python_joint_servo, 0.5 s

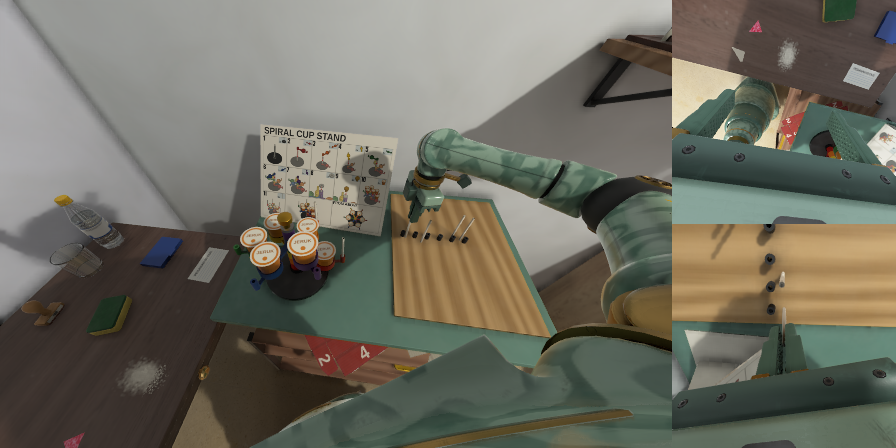R joints 62 65 -64 99 109 -107 -10, 452 -387 121, 0 0 -100, -97 25 -1, 5. L joints 112 78 -83 116 -130 141 -131, 361 386 347, 0 0 -100, 89 -45 0, 110. Torso joints 382. Base. Camera 125 -28 577, 62 -24 -75, -36 -93 0
right.servo_j([1.077, 1.126, -1.110, 1.729, 1.909, -1.861, -0.180])
right.gripper.move(0.005)
left.servo_j([1.956, 1.368, -1.450, 2.033, -2.272, 2.453, -2.280])
left.gripper.move(0.110)
torso.move(0.382)
base.move(0.000, 0.000, 0.000)

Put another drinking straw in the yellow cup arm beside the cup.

right.servo_j([1.305, 0.983, -1.167, 1.746, 2.122, -2.103, 0.111])
right.gripper.move(0.008)
left.servo_j([1.956, 1.368, -1.449, 2.035, -2.271, 2.454, -2.279])
